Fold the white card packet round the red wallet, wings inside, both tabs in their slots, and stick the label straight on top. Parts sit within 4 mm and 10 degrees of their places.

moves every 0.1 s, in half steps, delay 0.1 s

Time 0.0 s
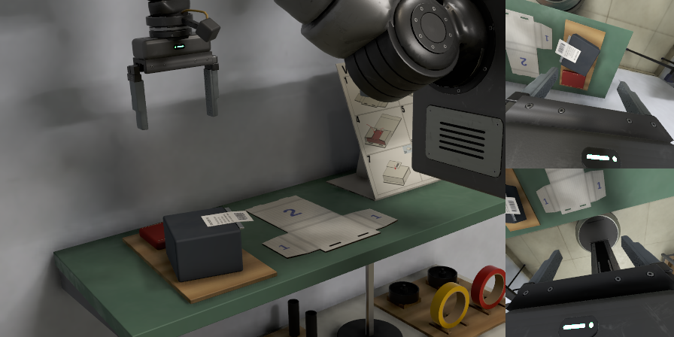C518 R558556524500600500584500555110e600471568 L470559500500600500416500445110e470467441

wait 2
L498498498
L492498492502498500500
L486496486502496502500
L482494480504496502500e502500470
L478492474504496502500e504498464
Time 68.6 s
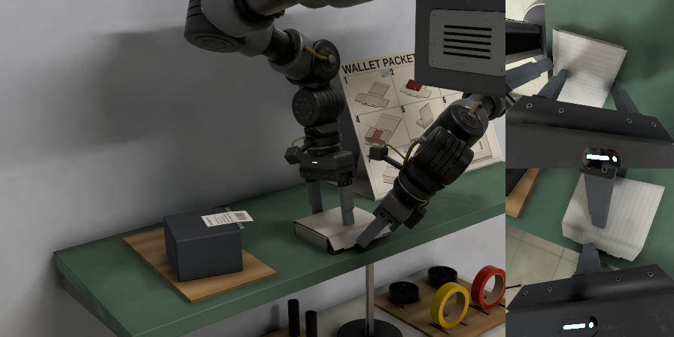C518 R544623520444578526542500591000e618565569 L534620538509599486446517583080e488521514

R494504512 L500504500
R494504514 L502506498
R494504514
R492504516
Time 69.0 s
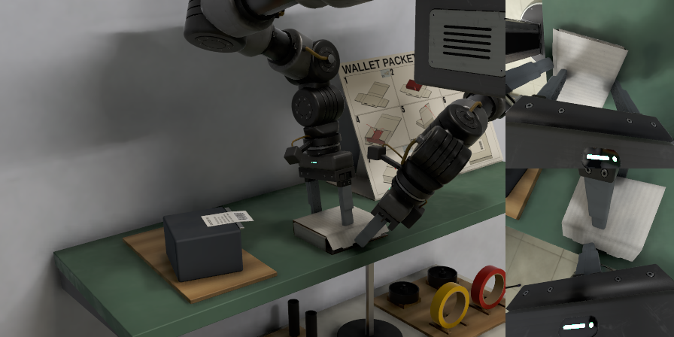C518 R543624521444579525542501591000e619566568 L533620538509599486446516583081e488521514

R492502516
R492502518
R492502516 L504506494
R490500516
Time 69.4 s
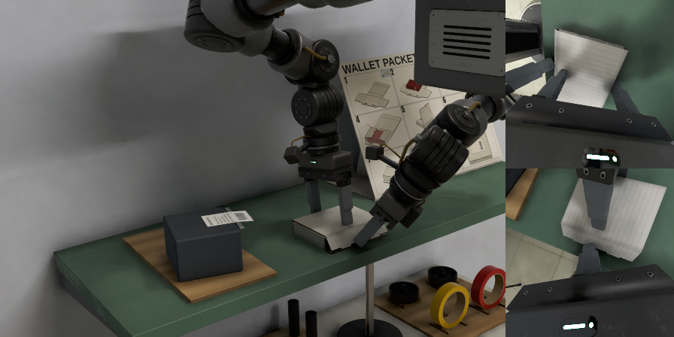C518 R543624522444579525541501591000e620567568 L533620539509599487446516583081e488521514

R492500516
R490500516
R490500518
R490500518
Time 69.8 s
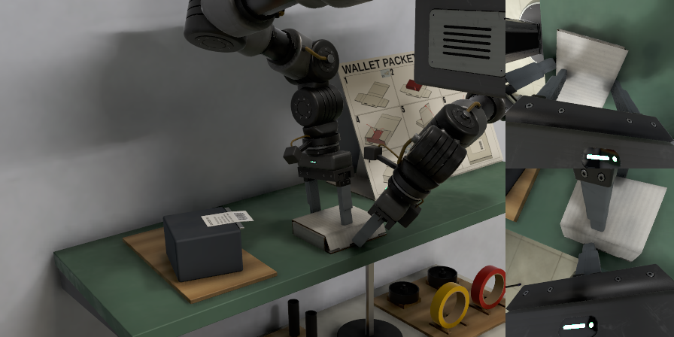C518 R542624522444579524541501591000e621567568 L533620539509599487446516583081e488521514

R490500518
R490500518
R490500518
hold
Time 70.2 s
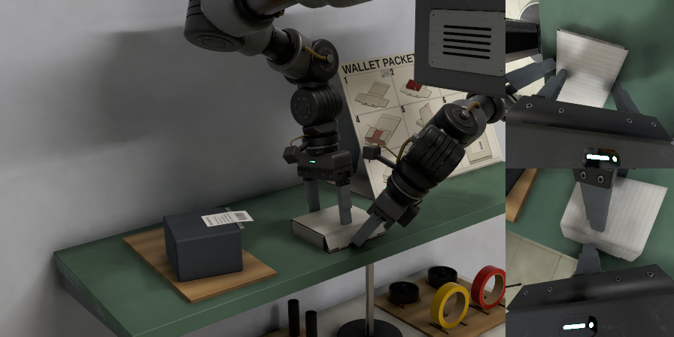C518 R542624523444579524541501591000e622567568 L532620540509599487446515583082e488520514

R494502514 L506508490
R498502508
R500502504 L506510490
R504502498 L506510492
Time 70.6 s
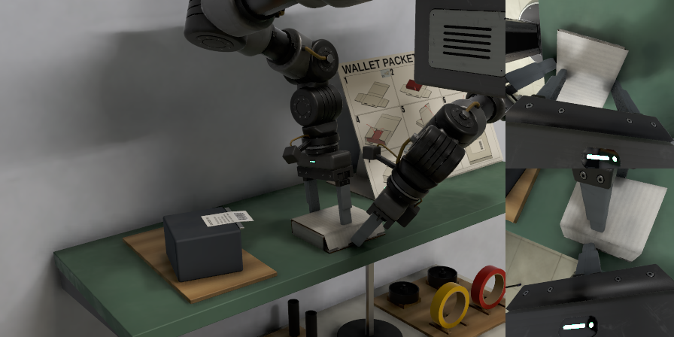C518 R542624523444579525541501591000e621567568 L532620540509599487446516583082e488520514

R506502494 L506512492
R508500492 L506514492
R508502492 L504516492
R508502492
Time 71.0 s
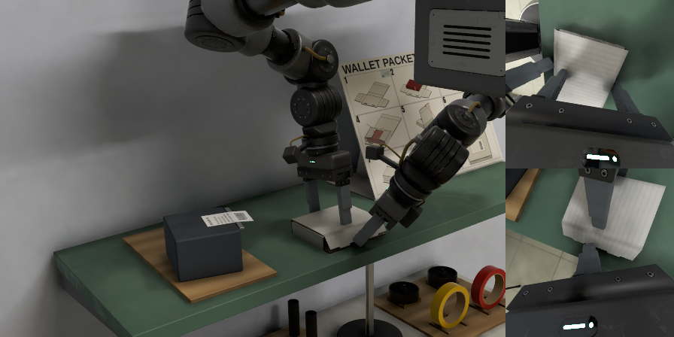C518 R543624521444578526542500591000e619565569 L532620540509599486446516583082e488521514

R506502494
R504500494
hold
hold
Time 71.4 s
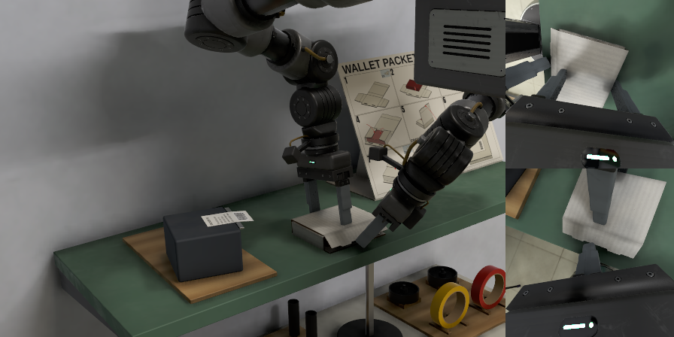C518 R544624520444579526542500591000e619566568 L533620540509599486446517583082e488521514

hold
R498502502 L502512496
R496502506 L500508500
R494502508 L500504500
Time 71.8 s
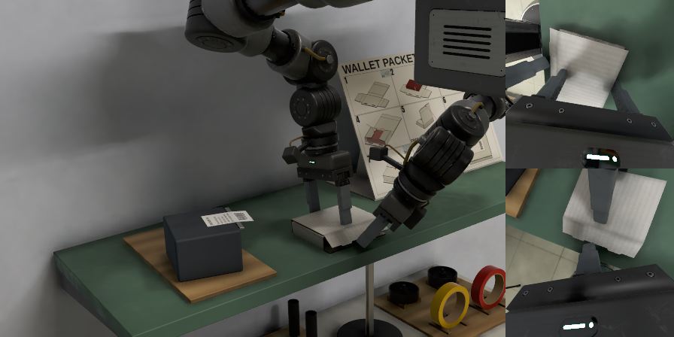C518 R544624520444579526542500591000e619566568 L533620540509599486446517583082e488521514

R494502510 L500502500
R492502512 L500500500
R492500514 L500498498
R492500514 L502498496
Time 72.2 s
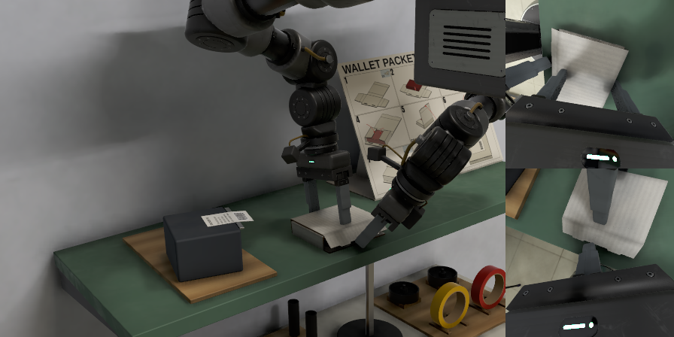C518 R543624521444579525542500591000e620566568 L532620540509599486446517583081e488520514

R492500514
R490500516 L504500494
R490498516
R490498516
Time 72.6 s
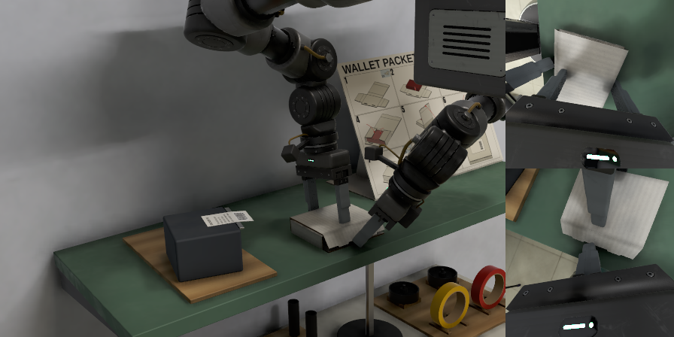C518 R542624523444579525542501591000e621567568 L532620540509599487446516583081e488520514

R490498516
hold
hold
hold
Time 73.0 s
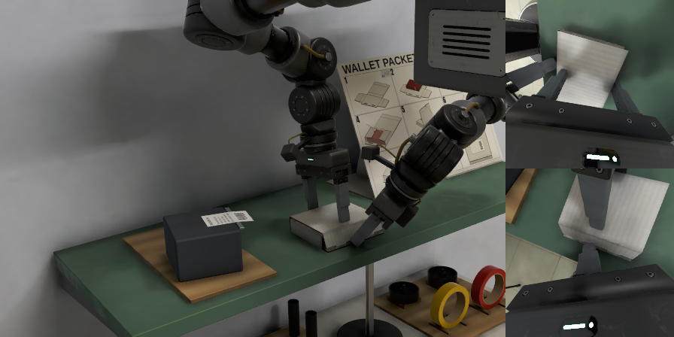C518 R542625524444579525542501591000e622567568 L532619541509599487446516583082e488520514

hold
R494496510e488488506
R492494512 L506502492
R490494514
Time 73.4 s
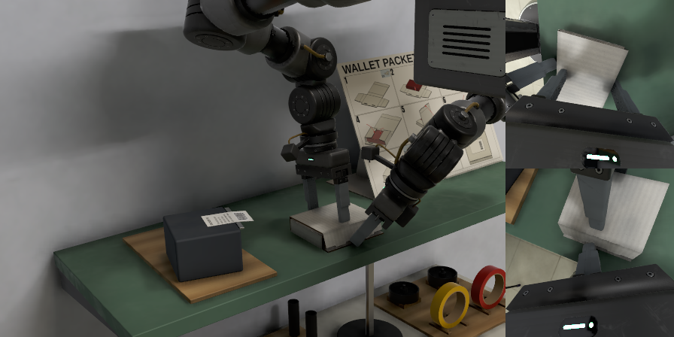C518 R542625524444579525542501591000e621567568 L532619540509599487446516583082e488520514

R490494514
R490496514
R492496514
R492496514 L508506490
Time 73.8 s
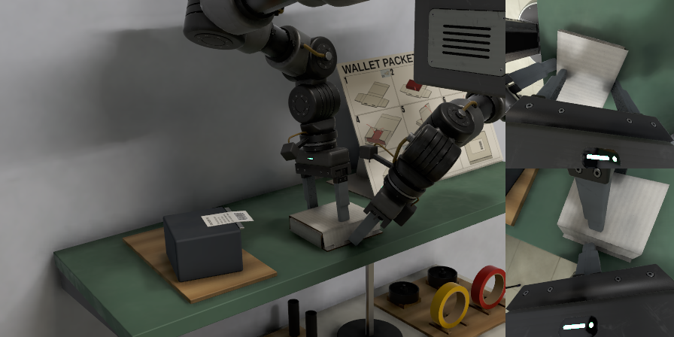C518 R541624525445580524542501591000e622567568 L532619541508599487446516583082e488520514

L508508488
L508510488
hold
L508512490
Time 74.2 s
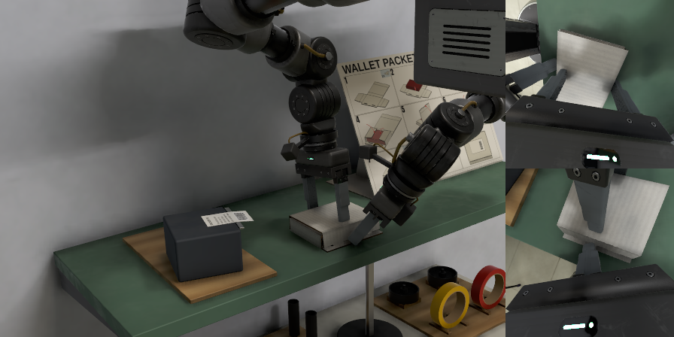C518 R541625525445580524541501591000e622567568 L532619541508599487446515583082e488520514

R494498510
hold
L508510488
hold
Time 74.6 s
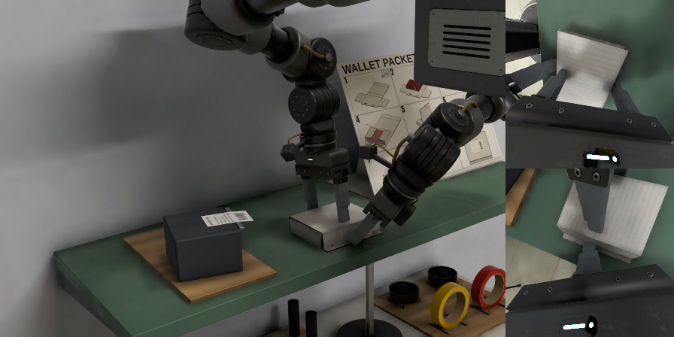C518 R541625525444579525542501591000e622567568 L532619541509599486446516583082e488520514

hold
R492496512 L508508488
R492494512 L508506488
R492492514
R490492516
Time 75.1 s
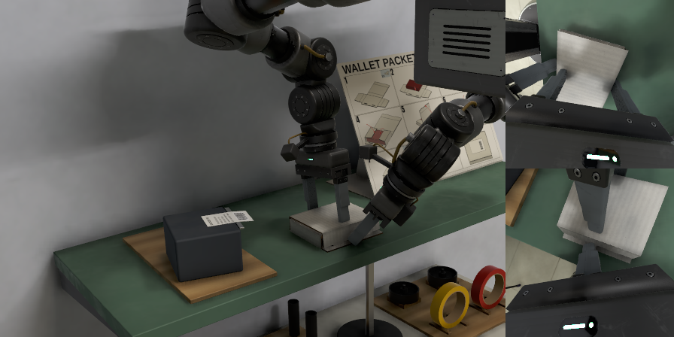C518 R541625525445580524541501591000e622567568 L532619541509599487446516583082e488520514

R488492518
R488492518
L508508488
R490494516 L508510488
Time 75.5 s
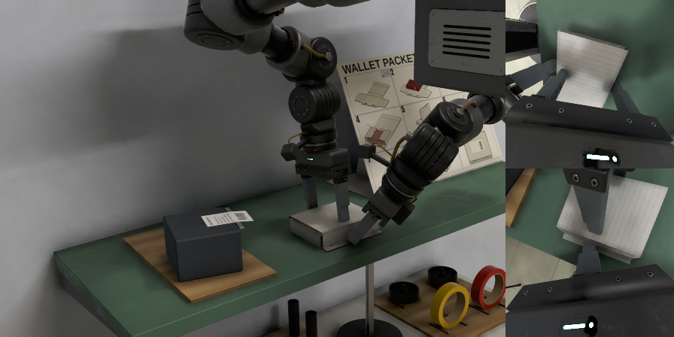C518 R541624526445580524541501591000e623568568 L532619541508599487446515583082e488520514

R490496516
R490496514 L508512488
L508512488
R492498514 L508514488
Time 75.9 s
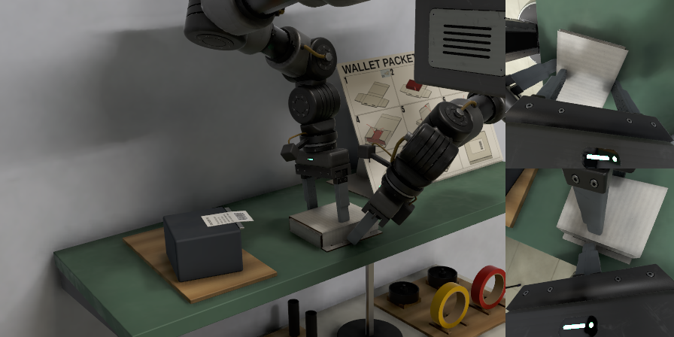C518 R541624526445580524541501591000e623568568 L532619541509599487446516583082e488520514

hold
hold
hold
R494498510 L506512490
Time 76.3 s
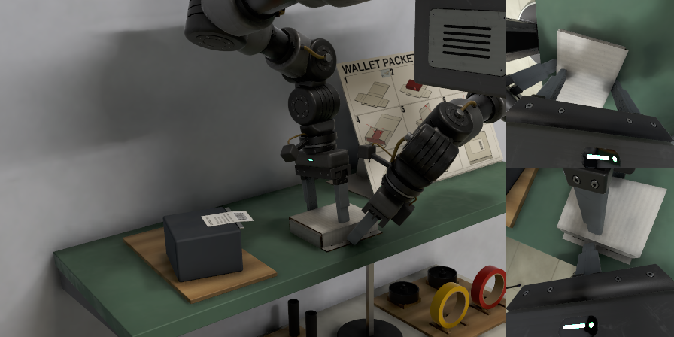C518 R540625526445580524541501591000e623567568 L532620541509599487446516583082e488520514

R496500506 L506512492
R498500502 L504514494
R500500500
R502502496 L502514496
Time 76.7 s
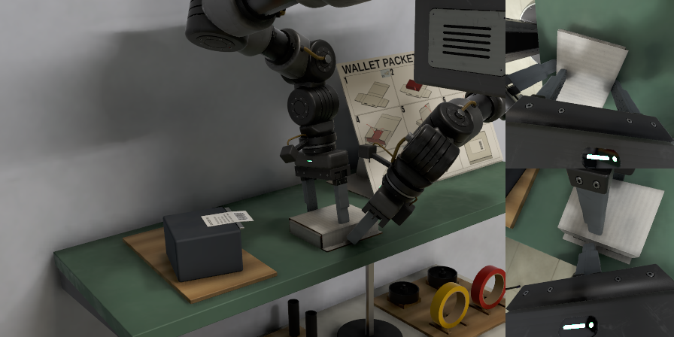C518 R541624526444579525542500591000e622567569 L532620541509598486446517583082e488521514

R504502492 L502514498
R508500488
R508500486 L500516498
R506496490
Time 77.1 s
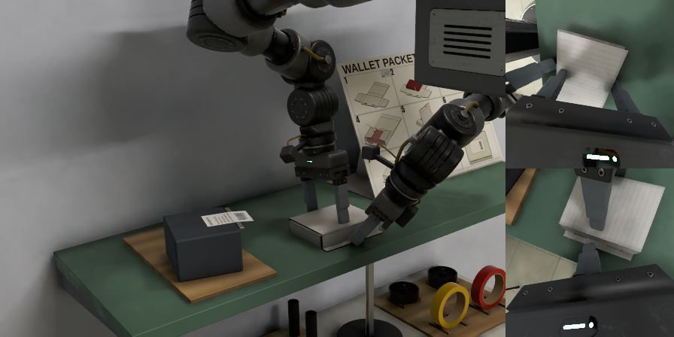C518 R542624524444579526542500591000e620566569 L532620541510598485446518583082e489521514

R506498490
hold
hold
hold
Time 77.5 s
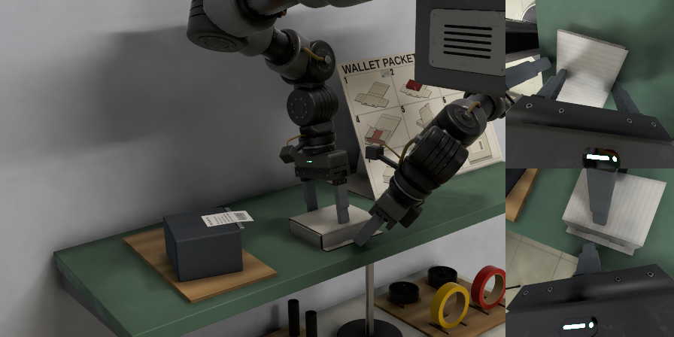C518 R543624522444579526542500591000e619566569 L532620541510598485446518583082e489521514

R512484486 L500490500e496488500
R528466472 L498464498502504502495e492468504
R550446464 L486434492500520504500e488444506
R564436468 L476418480500540508496e490426510
R560442472 L464420470498562512500
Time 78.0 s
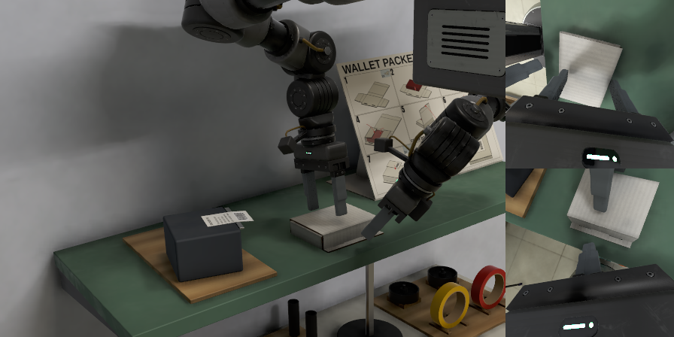C518 R548618518444579526542500591000e621567568 L531614540508598485450517585077e487515515

R546458482e516512494 L454432464496578516496e510406518
R524478492 L448442462492584518500e518410520
L446450460488584518496e524420518
L448456458482584516500
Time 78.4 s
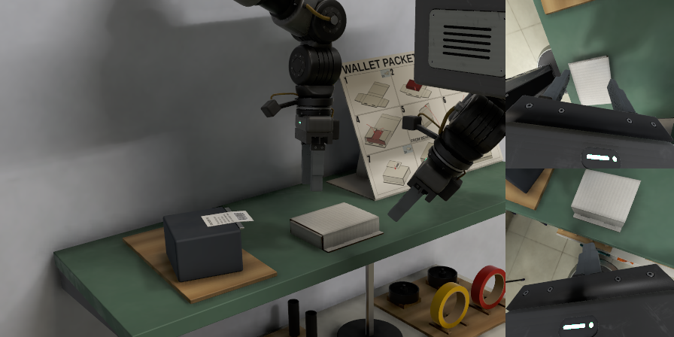C518 R557609514444579526542500591000e625569568 L522600534491598483494516598070e488498517

L446464458478582516496
L446474458474582516500
L446482458472582518496e540462522
L448490460466580516500e554472528
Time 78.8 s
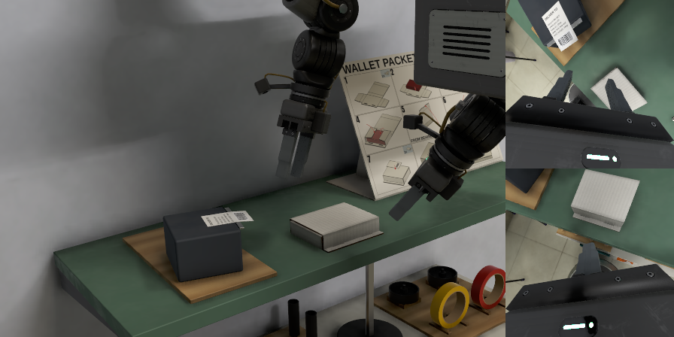C518 R557609514444579526542500591000e625569568 L512593526470594482545531584062e492488520

L450492464462576516497e554486528
L456498466462568516500
L462500470468560514500
L474502480480538508500
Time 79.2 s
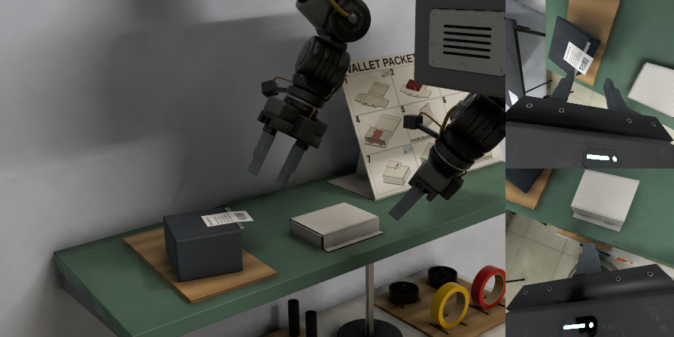C518 R557609514444579526542500591000e625569568 L502591518450585481574553542055e501485525

L490500492492516504500
hold
L502500500500500500500
hold
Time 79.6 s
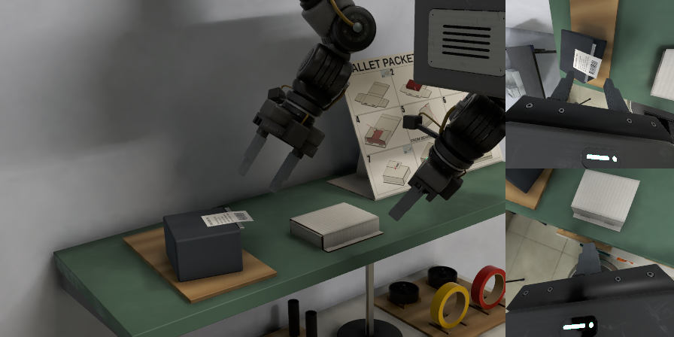C518 R557609514444579526542500591000e625569568 L499591516444581483577559523055e503487526

hold
hold
R500500498
L500498500
hold
